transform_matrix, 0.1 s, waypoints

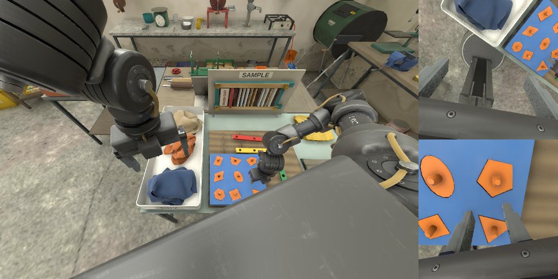R 256 -344 90, 0 0 -100, -15 -99 0, 42. L 317 19 480, 0 0 -100, 0 -100 0, 110. Camera 118 -28 788, 54 -22 -81, -38 -93 0
right matrix: 0.989 -0.147 -0.003 0.256 -0.147 -0.989 0.000 -0.344 -0.003 0.000 -1.000 0.090; gripper: 0.042
left matrix: 1.000 0.001 0.000 0.317 0.001 -1.000 -0.001 0.019 0.000 0.001 -1.000 0.480; gripper: 0.110

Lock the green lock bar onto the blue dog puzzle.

right matrix: 0.970 -0.245 -0.003 0.251 -0.245 -0.970 0.001 -0.411 -0.003 0.000 -1.000 0.090
left matrix: 1.000 0.002 0.000 0.316 0.002 -1.000 0.000 0.019 0.000 0.000 -1.000 0.480
